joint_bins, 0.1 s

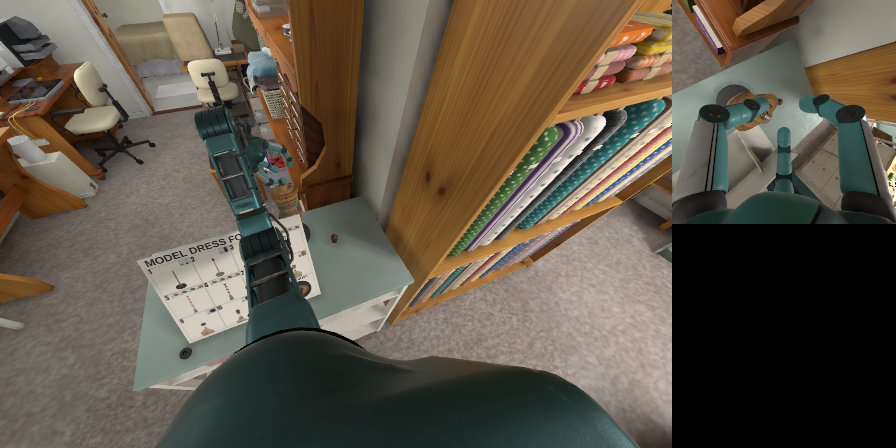R joints -1 57 84 -11 -103 129, 656 -100 1111, 8 -61 -79, -85 -46 27, 43, tips 0 -30 153, 26 15 153, -26 15 152. Torso joints 655. Base. Head -24 52. Camera 99 -31 1543, 56 -25 -79, -41 -91 0

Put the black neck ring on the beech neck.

128 128 128 128 128 128 74 128 128 128 128 128 128 128 128 128 128 128 128 128 128 128
